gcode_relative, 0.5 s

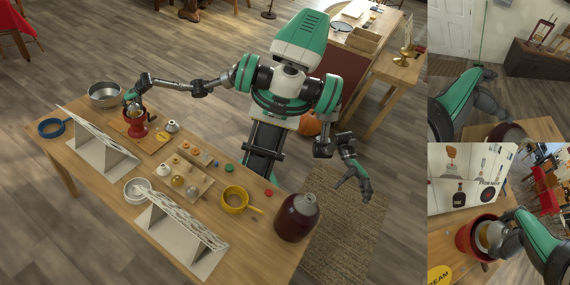R 266 -745 199, -16 2 -99, 25 -97 -6, 60, tips 15 7 125, 24 84 125, 6 81 125, -10 41 62, -21 40 56. L 498 353 340, 79 -14 -59, -17 -99 0, 96, tips 15 12 123, 21 -106 124, 4 -106 125, -13 -107 122, -28 -104 102. Base. Camera 1197 -58 1182, -65 -15 -74, -32 94 9

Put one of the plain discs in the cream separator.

T1 G91 G1 X1.4 Y0.0 Z-6.9 A0.6 B-4.0 C0.0 S45.1
